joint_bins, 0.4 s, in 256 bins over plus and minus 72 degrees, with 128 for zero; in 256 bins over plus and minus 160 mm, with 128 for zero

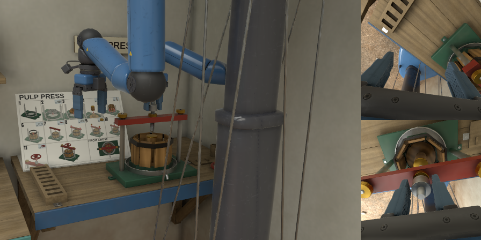R joints -35 5 106 0 -111 -142, 388 4 996, 0 0 -100, -4 -100 0, 40. L joints 8 -12 125 0 -113 -160, 346 252 1003, 0 0 -100, 46 -89 0, 94. Torso joints 835. Base. Camera -803 650 1270, 82 -53 -23, -53 -85 5

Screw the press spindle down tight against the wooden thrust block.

128 128 128 128 128 87 0 128 128 128 128 128 128 255 128 128 128 128
